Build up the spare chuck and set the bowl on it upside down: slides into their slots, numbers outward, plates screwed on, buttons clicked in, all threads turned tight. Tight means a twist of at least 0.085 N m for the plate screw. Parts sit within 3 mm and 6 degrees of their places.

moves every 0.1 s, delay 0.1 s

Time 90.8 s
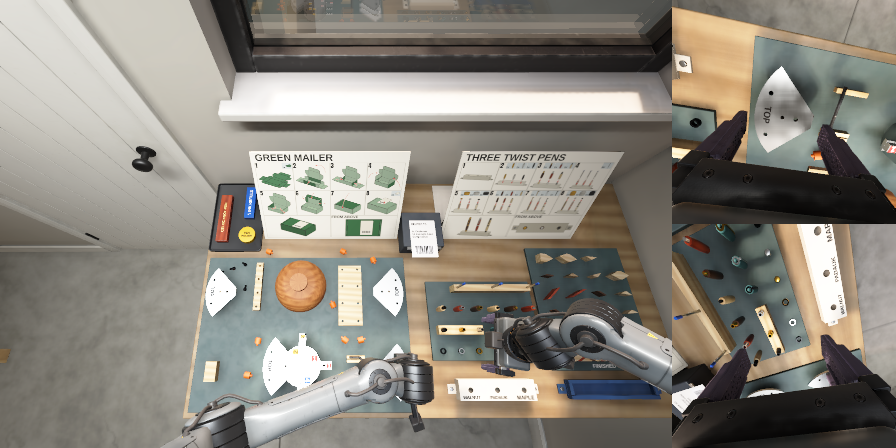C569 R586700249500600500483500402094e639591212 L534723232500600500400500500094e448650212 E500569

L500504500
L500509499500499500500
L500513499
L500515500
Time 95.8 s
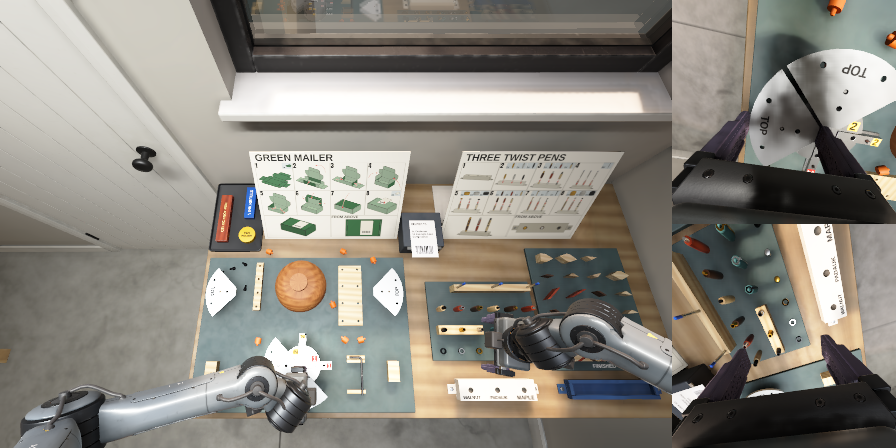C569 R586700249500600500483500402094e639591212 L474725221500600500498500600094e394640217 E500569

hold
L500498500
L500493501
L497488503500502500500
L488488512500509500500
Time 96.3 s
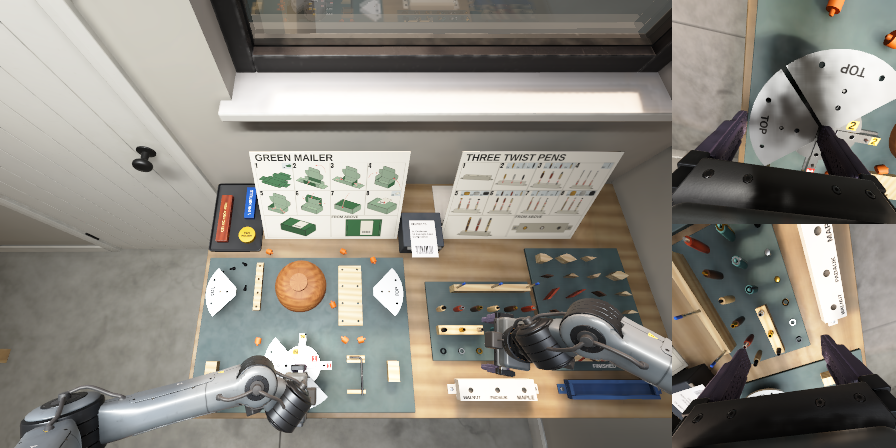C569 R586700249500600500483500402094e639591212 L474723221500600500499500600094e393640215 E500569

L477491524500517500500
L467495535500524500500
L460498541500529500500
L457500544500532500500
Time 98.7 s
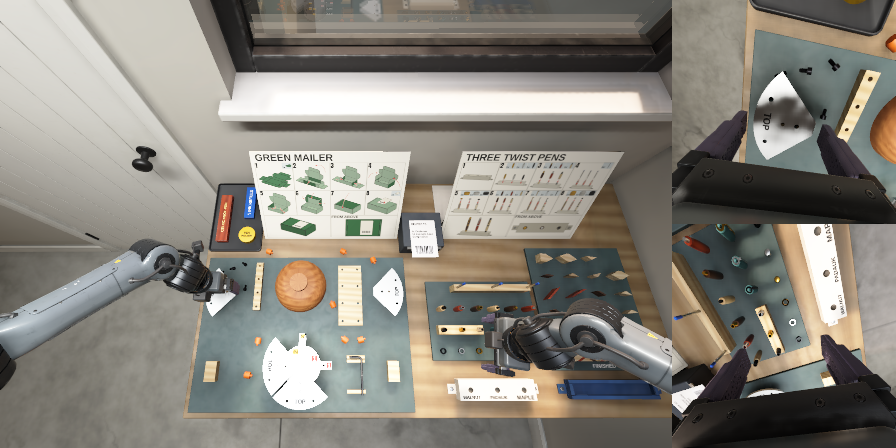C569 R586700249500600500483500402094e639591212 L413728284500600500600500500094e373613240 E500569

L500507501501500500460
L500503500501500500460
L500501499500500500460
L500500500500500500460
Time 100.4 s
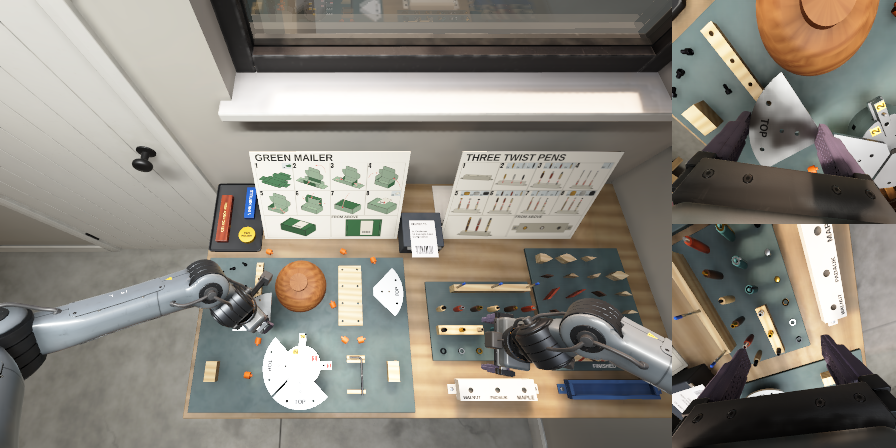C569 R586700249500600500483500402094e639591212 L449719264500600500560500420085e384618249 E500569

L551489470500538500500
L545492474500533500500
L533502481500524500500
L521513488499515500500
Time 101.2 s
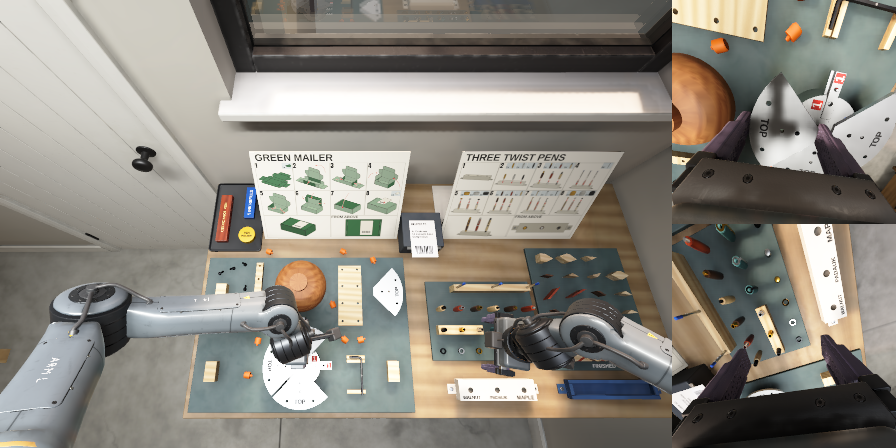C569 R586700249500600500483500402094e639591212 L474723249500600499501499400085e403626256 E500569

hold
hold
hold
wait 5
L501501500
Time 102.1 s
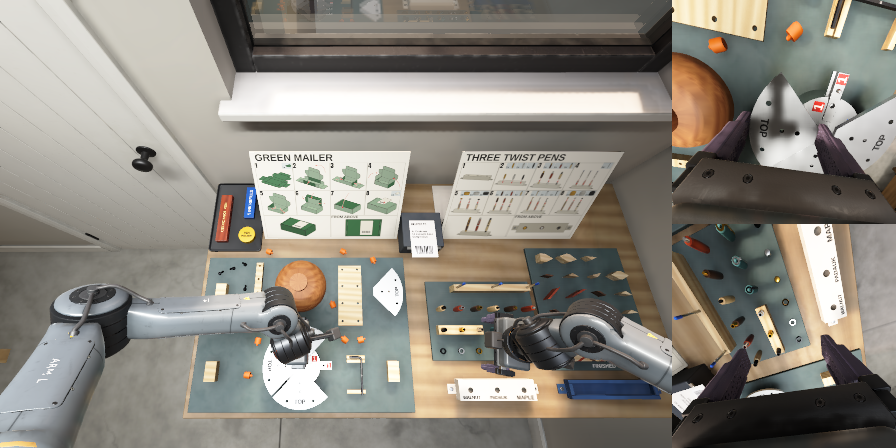C569 R586700249500600500483500402094e639591212 L474723249500600500501500400085e403626256 E500569

L501502500
L500503500
L499503500
L500503500
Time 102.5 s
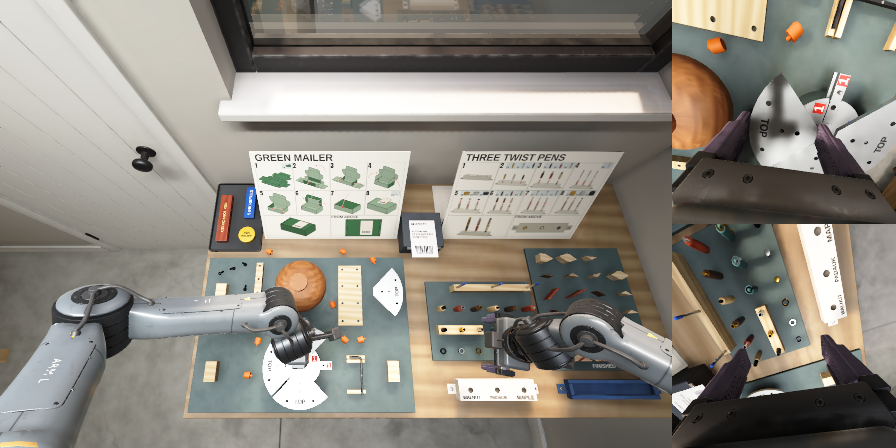C569 R586700249500600500483500402094e639591212 L474724249500600500501500400085e404626256 E500569

L500503500
L500502500
L500501500
L500501500
hold
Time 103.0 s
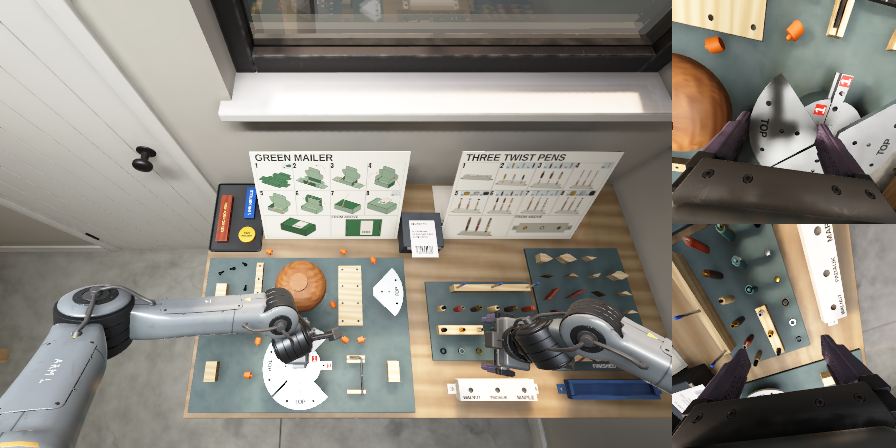C569 R586700249500600500483500402094e639591212 L474725249500600499501499400085e404627256 E500569

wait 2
Re501496505
Re501493509
hold
Re501494506
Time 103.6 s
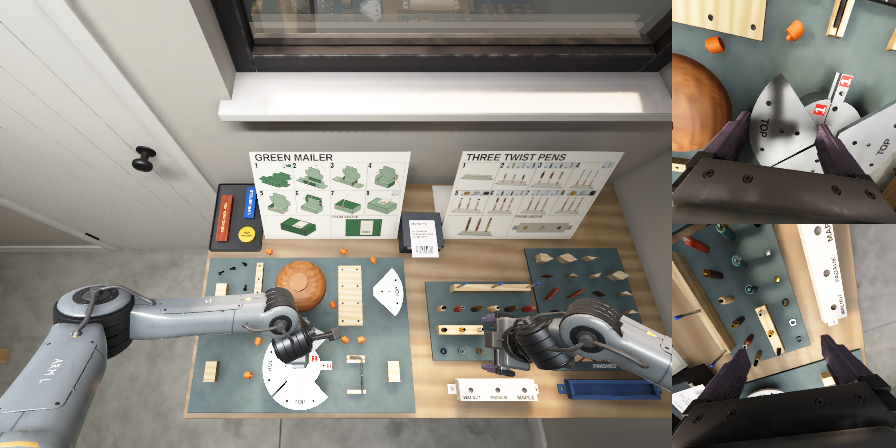C569 R586699249500600500483500402094e639589214 L474725249500600499501499400085e404626256 E500569

Re501492509
hold
Re500495507
hold
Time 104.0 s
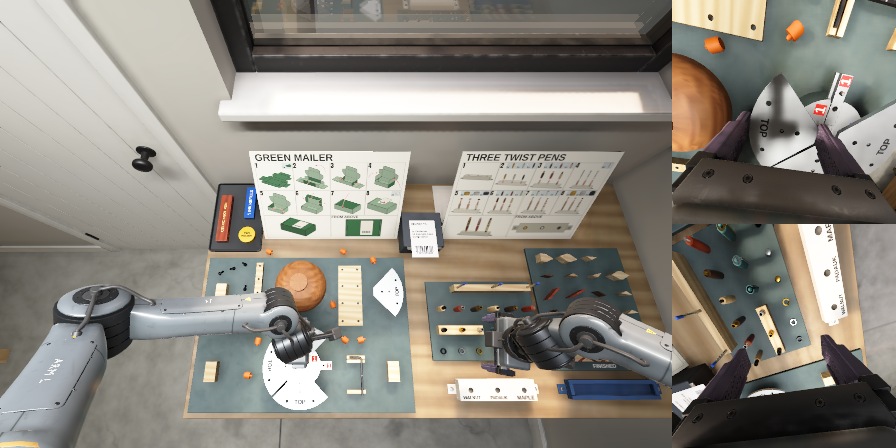C569 R586700249500600500483500402094e639587217 L474725249500600499501499400085e404627256 E500569

Re500494507
Re500493509
hold
Re500495506
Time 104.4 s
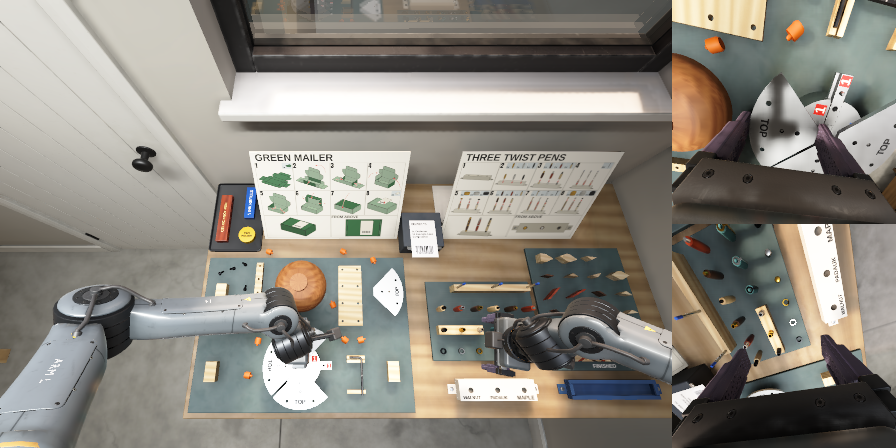C569 R586699249500600500483500402094e639584220 L474725249500600499501499400085e404627256 E500569

Re499493509
hold
Re499495508
hold
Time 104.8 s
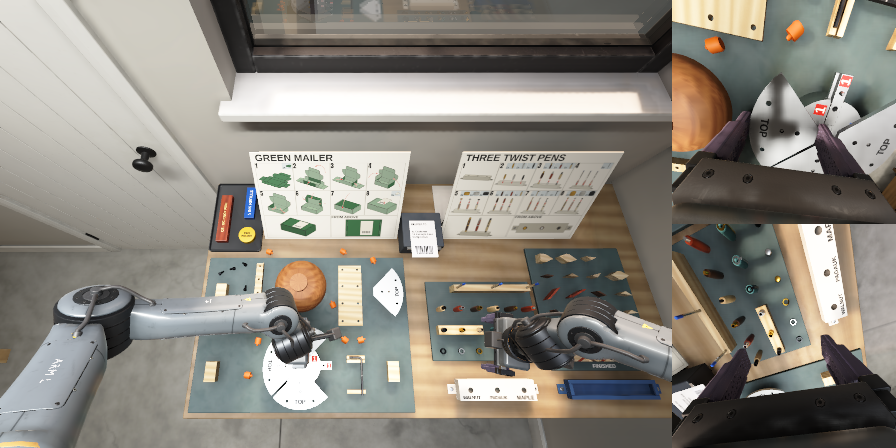C569 R586700249500600500483500402094e639582224 L474725249500600499501499400085e404627256 E500569

Re499496506
hold
hold
hold
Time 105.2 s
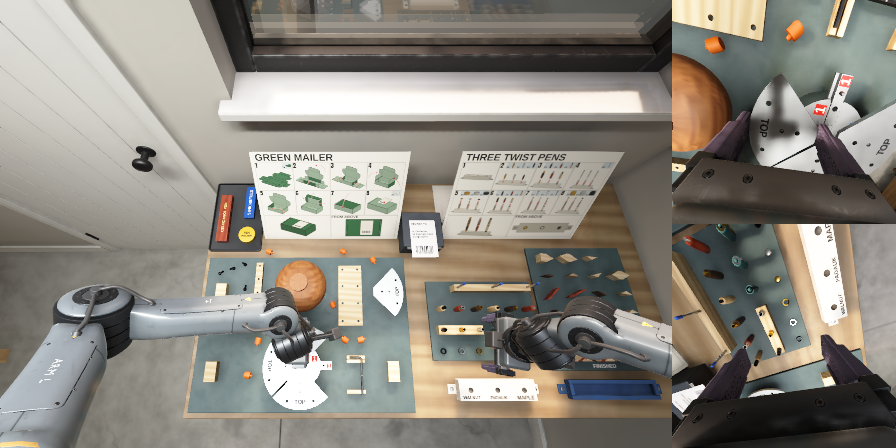C569 R586699249500600500483500402094e639581225 L474725249500600499501499400085e404626256 E500569

hold
L500501500500500500510
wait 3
L500500500
hold
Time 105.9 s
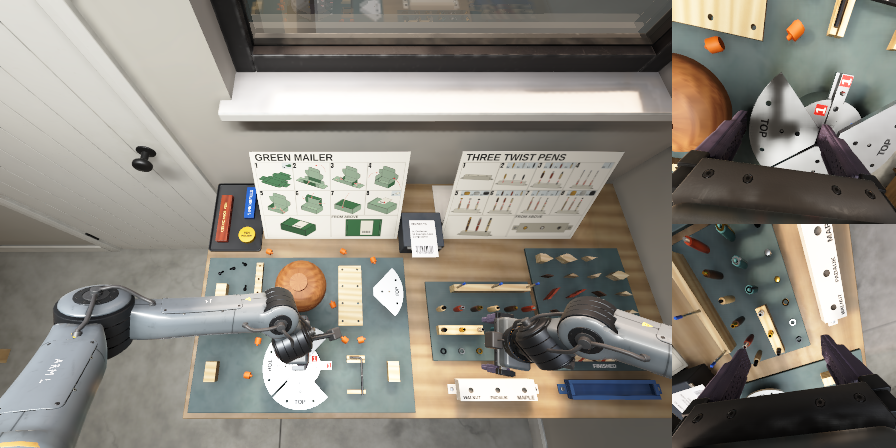C569 R586699249500600500483500402094e639581225 L474725250500600499501499400094e404627256 E500569

R499500500500499500500 L500498500
R494502504501495500500 L500493500
R487505509503488500500 L499487500500499500500
R476510517506477499500 L494485501500490500500
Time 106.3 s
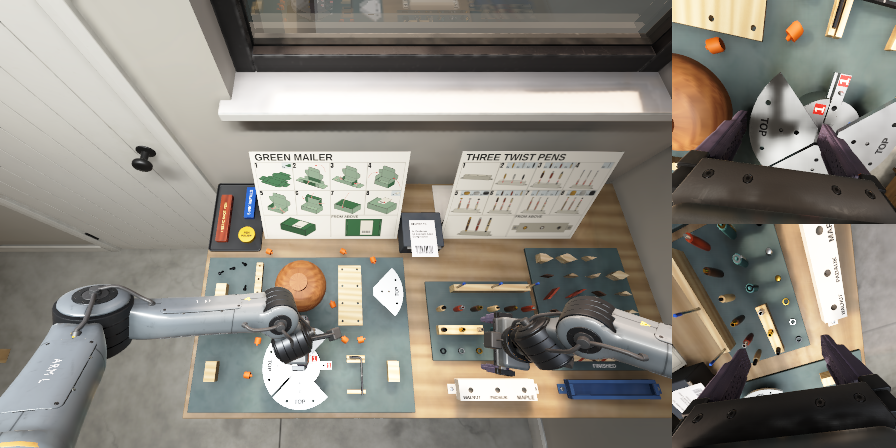C569 R584700250500600501488501401094e638582228 L474723249500600499501499400094e403626256 E500569

R466514524508467498500 L488486500500480500500
R458516530510460496500e476522542 L482491499500469501500
R455517532511457494500e469523546 L479495500500461501500
R454518533511456492500e465523545 L477498500500458500500
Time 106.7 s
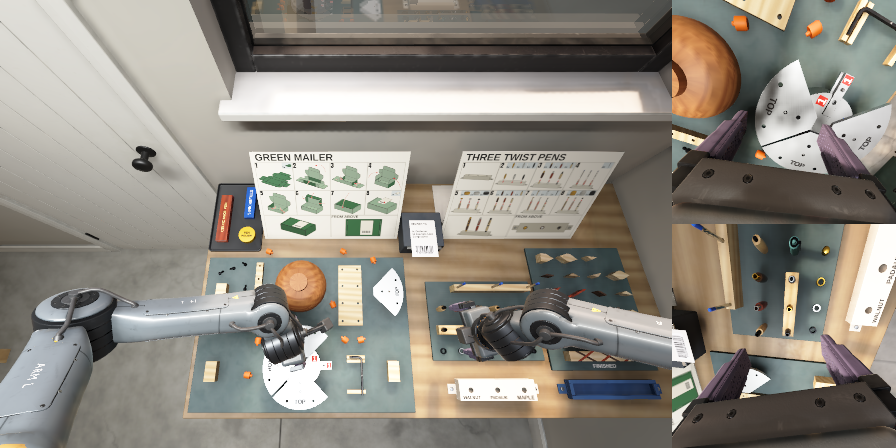C569 R569706261501599514540513409094e628591245 L468718249500600500537500407094e395625251 E500569

R453518533511456491500e460522543 L476498500500457500500
R453517532511457489500e456520540 L476497500500457500500
R454516533511458487500e456522532 L477497500500457500500
R457516530510461486500 L476498499500457501500
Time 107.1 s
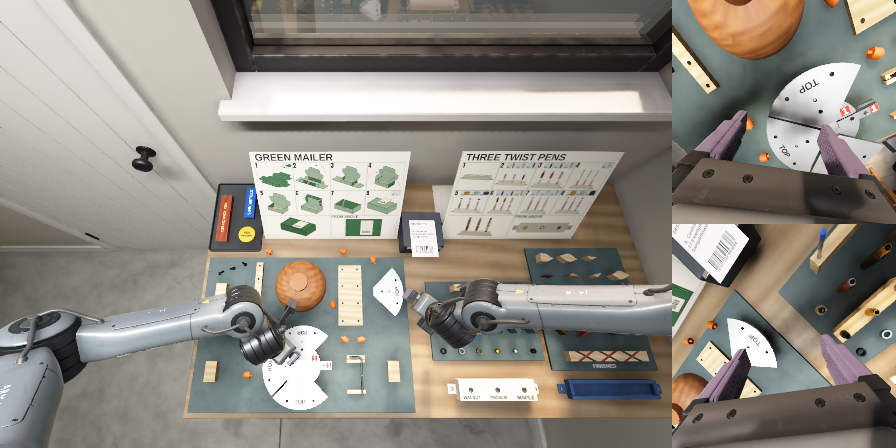C569 R548714276500595531589514457094e609601262 L458716249500600500586500449094e385624242 E500569

R463515526509466487500e460516521 L476498499500457501500
R475513518506477491500e473512511 L476498500500457500500
R488512507503489496500 L477498500500457500500
R497507502 L477498499500457500500
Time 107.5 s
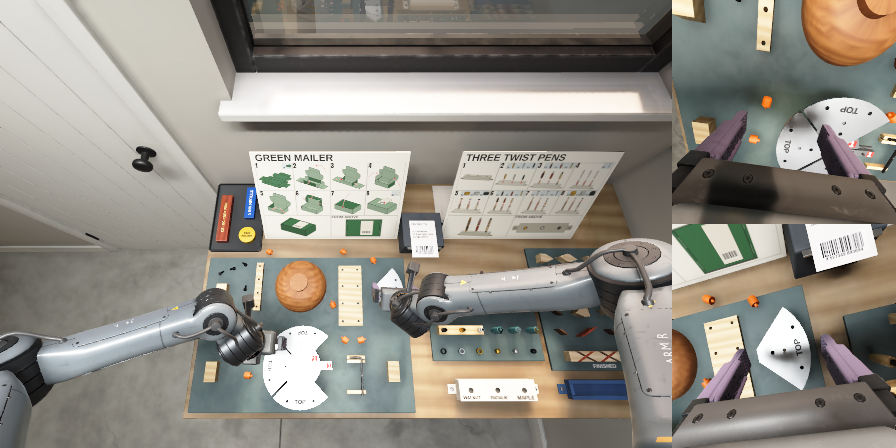C569 R534721285500591541600501499094e596607269 L447716249500600499599500512094e376621233 E500569

L475497500500457500500
R500500500500500500500 L467496499500457501500
L458496499500459501500
L447495499500466500500
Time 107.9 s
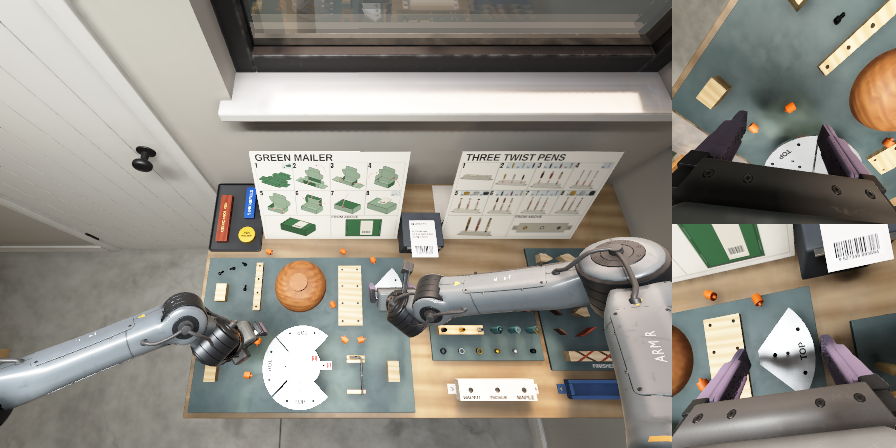C569 R534722286500591542600500500094e595607269 L434714249500600499571501571094e367613224 E500569

L441493500500474500500
L439493500500481500500
L440494500501487500500
L444494499501492500500
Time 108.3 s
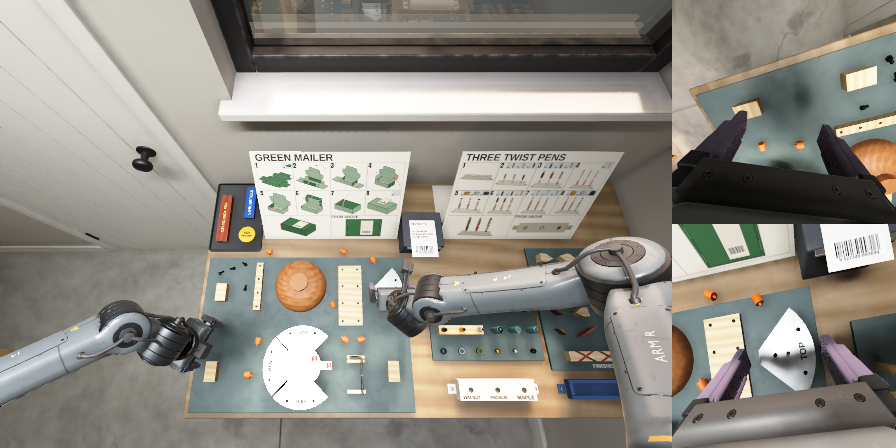C569 R534722286500591542600500500094e595607269 L408711249500600499540501591094e355595215 E500569

L451494500500495500500
L465496500500497500500
L480498500
L491500499
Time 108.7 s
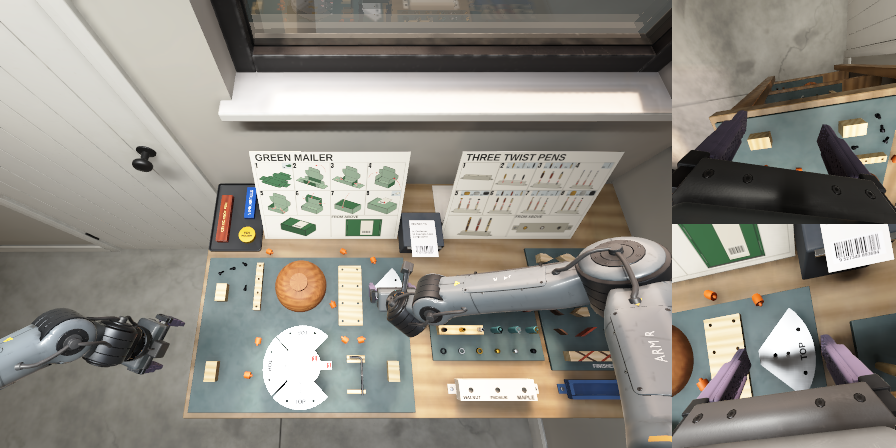C569 R534722286500591542600500500094e595607269 L390709249500600500534500594094e352585211 E500569

hold
hold
hold
hold
R500505500
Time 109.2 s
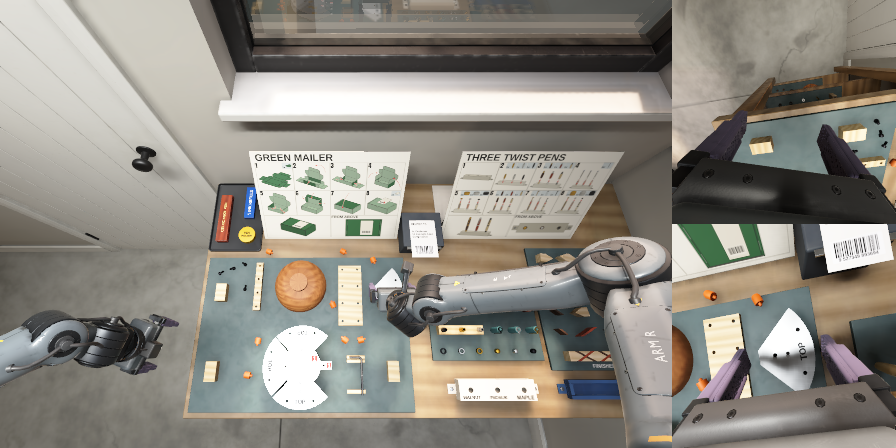C569 R534722286500591542600500500094e595607269 L388709248500600500534500594094e352585211 E500569

R500510500
R500514499e497510495
R501515500e500513491
R501512500e500510493 L500500500
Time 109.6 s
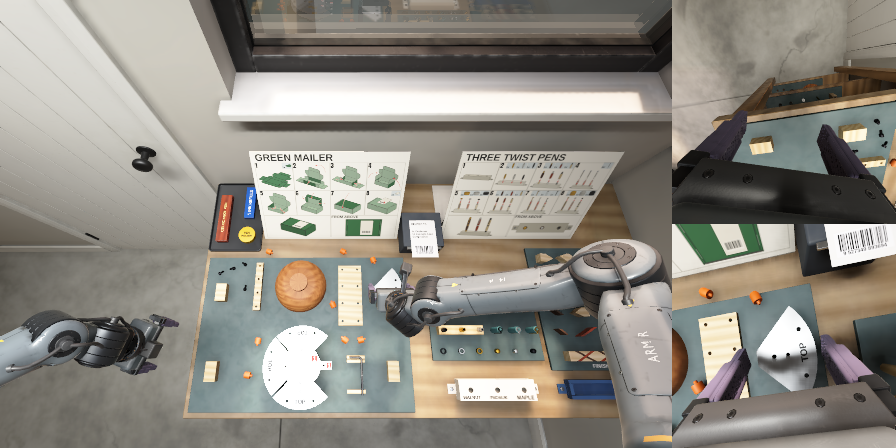C569 R534727286500591542600500500094e594611267 L388709248500600500534500594094e352585211 E500569

R500507500500500500460
R500503500500500500460
R500501500500500500460
hold
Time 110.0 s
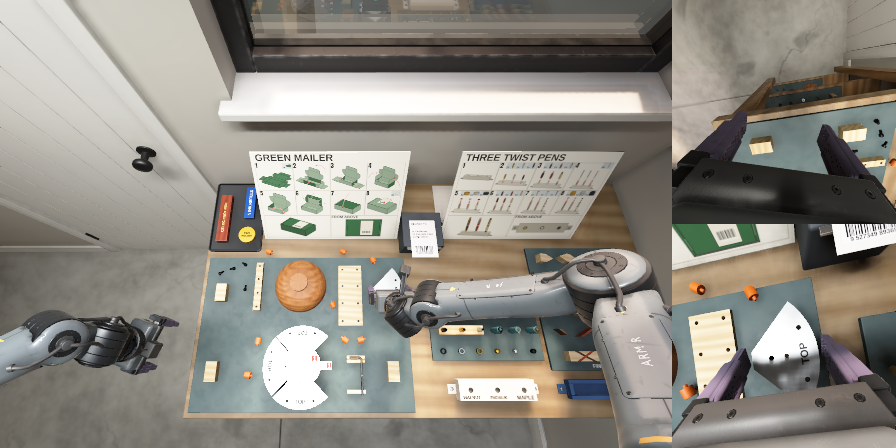C569 R534729286500591542600500500094e594612266 L388709248500600500534500594094e352585211 E500569

R500500500
R500500500500500500490
R500499500500500500490
R499494499500500500490
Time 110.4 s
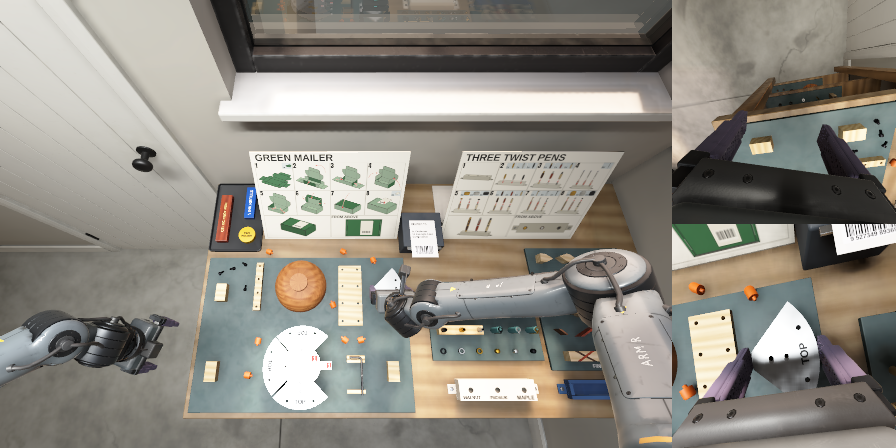C569 R534729286500591542600500500085e594612266 L388709248500600500534500594094e352585211 E500569

R496487495
R485485484
R473486472
R462488462
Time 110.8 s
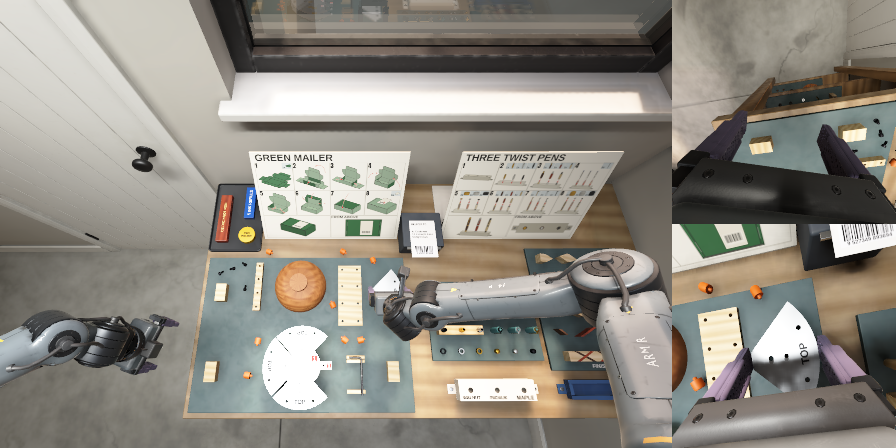C569 R529724281500591542600500500085e593614265 L388709249500600500534500594094e352585211 E500569

R459489457
R457490455
R457490455
R456489455
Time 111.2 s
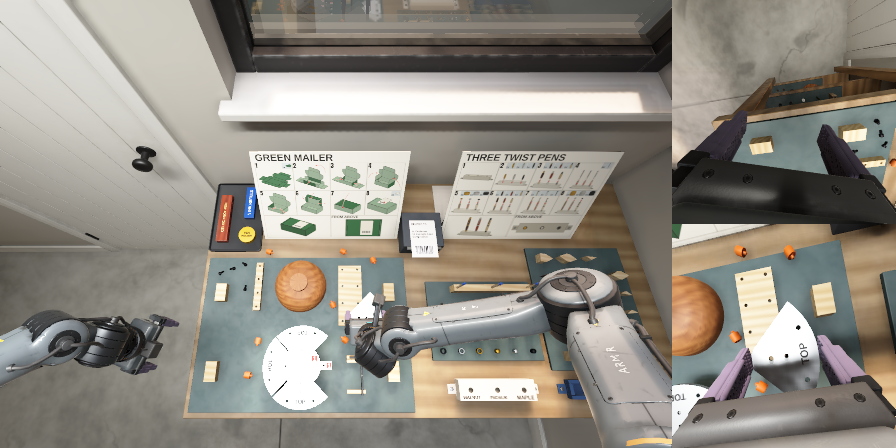C569 R511720262500591542600500500085e584628257 L388709248500600500534500594094e352585211 E500569

R457489456501499500500
R461491459
R466493465
R475502474
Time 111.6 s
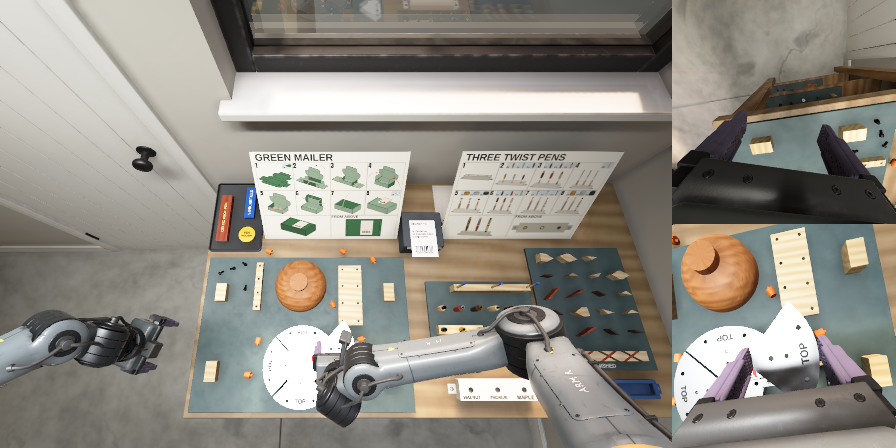C569 R494715243500590543600500501085e571640245 L388709249500600500534500594094e352585211 E500569

R484512484
R493517493
R498516497
R500509499499500500500
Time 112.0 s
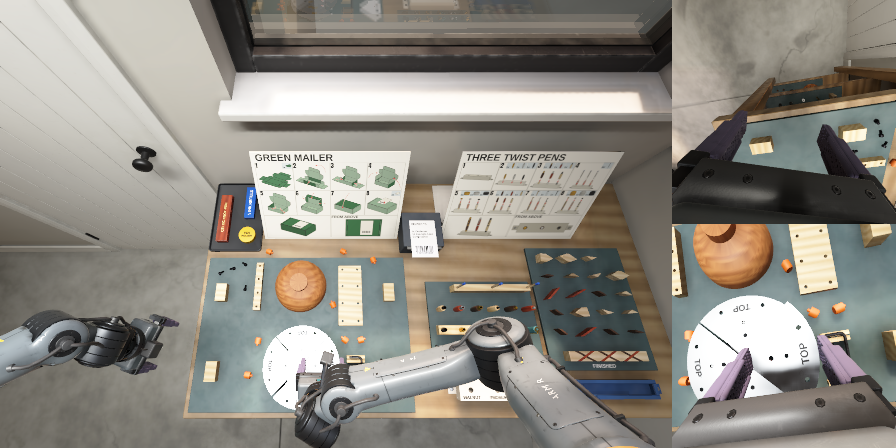C569 R487720237500590543600500501085e563640246 L388709248500600500534500594094e352585211 E500569

R500502500
hold
hold
R500501500
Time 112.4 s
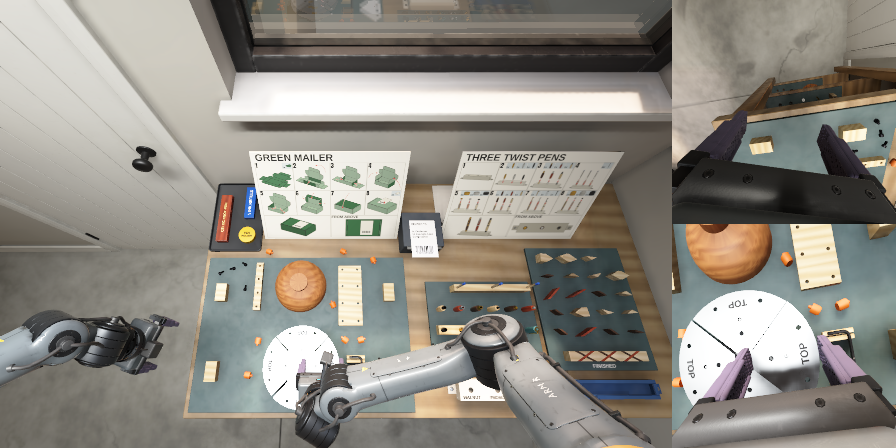C569 R487722237500591542600500501085e563640246 L388709248500600500534500594094e352585211 E500569

R500502500
R500502500
R501502500
R501502500
